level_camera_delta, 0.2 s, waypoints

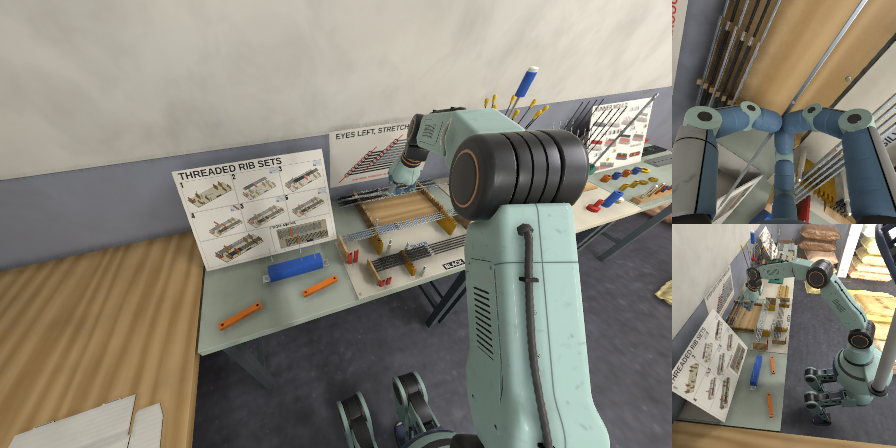R 202 474 631, -9 96 27, 31 29 -91, 1, tips 0 -11 131, 6 4 133, -7 4 132. Base. Head -18 45. Camera 586, 0 71 71, 100 0 0

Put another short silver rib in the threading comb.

R505497449494500498499t500502500i496497496m504497496 B500500500 E500500
